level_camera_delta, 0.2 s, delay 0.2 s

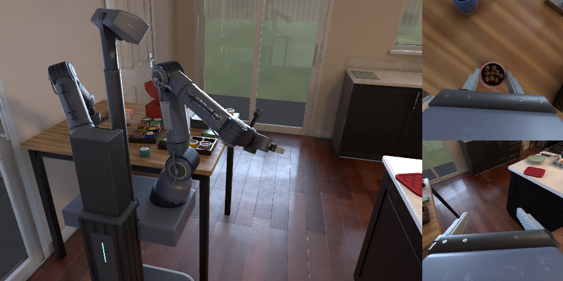R 210 480 985, 62 50 61, 70 0 -72, 110. L -661 706 1588, -10 94 33, 96 0 27, 57. Base. Camera 758, 1 43 90, 100 -2 0

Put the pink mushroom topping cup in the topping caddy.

R501500499500500500500 L574459493500520500496 B500500500
